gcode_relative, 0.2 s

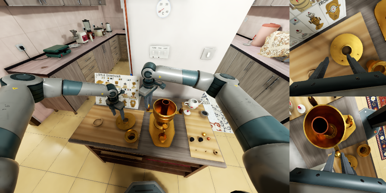R 592 -44 1014, 0 0 -100, -76 65 0, 24. L 612 185 872, 0 0 -100, -51 -86 0, 74. Camera 141 -2 1516, 73 -3 -68, -4 -100 0

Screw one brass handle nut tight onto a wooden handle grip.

T1 G91 G1 X0.0 Y0.1 Z0.0 A0.0 B0.0 C-23.3 S0.0
T2 G91 G1 X0.0 Y0.1 Z0.0
